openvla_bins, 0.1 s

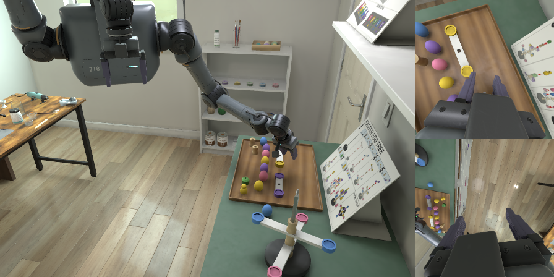R -244 -175 939, 1 88 48, -99 9 -14, 94. L 356 66 1361, 38 56 73, 71 32 -62, 41. Base. Camera 816, -1 -88 -48

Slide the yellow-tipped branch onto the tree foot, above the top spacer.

128 128 128 128 128 128 255 127 124 139 128 116 121 110 128 128 128
